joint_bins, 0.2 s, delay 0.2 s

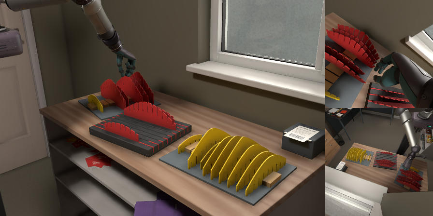R joints 44 86 58 91 60 -43 -107, 615 -25 190, -11 2 -99, 99 -9 -11, 9, tips 15 35 125, 24 59 125, 6 59 125, -10 40 66, -21 39 59. Torso joints 930. Base. Camera -291 -1329 632, 61 70 -37, 75 -67 -4

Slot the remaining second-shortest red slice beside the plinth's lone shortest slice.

106 137 131 106 139 119 127 25 128 128 128 128 128 128 128 128 128 128 128 128 128 128 128 129 128 128 128
